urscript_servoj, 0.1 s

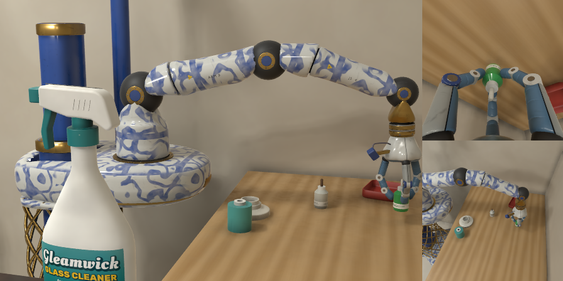R joints -4 69 -1 41 0 67 -96, 719 33 871, 6 -2 -100, -17 98 -3, 31, tips 0 -24 146, 21 12 146, -20 11 146. Torso joints 545. Base. Camera 604 -1340 1285, -25 94 -21, 97 26 0
servoj([-0.0693, 1.1974, -0.0256, 0.7095, -0.0036, 1.1752, -1.6838])
rq_move(200)
set_thumb([0.000, -0.024, 0.146])
set_index([0.021, 0.012, 0.146])
set_middle([-0.020, 0.011, 0.146])
set_torso([0.545])
set_base([0.000, 0.000, 0.0000])

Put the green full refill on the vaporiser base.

servoj([-0.0706, 1.0162, -0.0232, 0.9481, -0.0082, 1.1196, -1.6835])
rq_move(226)
set_thumb([0.000, -0.014, 0.143])
set_index([0.008, 0.004, 0.141])
set_middle([-0.008, 0.005, 0.141])
